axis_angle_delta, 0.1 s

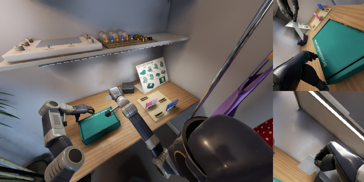R 610 -142 217, 75 4 -67, 66 4 75, 0, tips 15 40 124, 21 50 126, 4 50 125, -12 45 120, -28 49 109. L 645 74 68, 20 1 -98, -9 100 -1, 96, tips 15 12 123, 21 -106 124, 4 -106 126, -13 -107 122, -28 -103 103. Base. Camera 107 -44 651, 66 -40 -64, -52 -86 0

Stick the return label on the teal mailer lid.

right position: -2.4 4.6 -0.3; rotation: 0.25 -0.92 0.31 1.4; thumb: 0.3 2.4 -1.1; index: -0.1 -1.7 -0.8; middle: 0.1 -0.9 -0.5; ring: 0.0 0.0 0.0; little: 0.0 0.0 0.0
left position: 0.0 0.0 0.0; gripper: 9.6; thumb: 0.0 0.0 0.0; index: 0.0 0.0 0.0; middle: 0.0 0.1 0.0; ring: 0.0 0.0 0.0; little: -0.1 -0.2 -0.1
base: 0.0 0.0 0.0
